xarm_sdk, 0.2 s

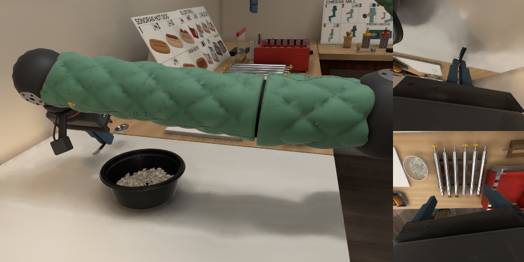R 588 -654 269, 0 0 -100, -17 -99 0, 110. L 1049 -23 52, -25 -59 -77, 93 -38 0, 6. Camera 899 631 323, -6 -92 -38, -100 8 -3
right.set_servo_cartesian([588.5, -653.9, 268.6, 180.0, 0.1, -9.9])
right.set_gripper_position(850)
left.set_servo_cartesian([1049.4, -23.3, 51.7, -179.7, 39.9, 67.9])
left.set_gripper_position(47)

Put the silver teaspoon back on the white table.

right.set_servo_cartesian([588.2, -654.3, 268.6, 180.1, 0.1, -9.8])
left.set_servo_cartesian([1049.2, -27.4, 40.4, -179.7, 39.8, 67.9])
left.set_gripper_position(1)
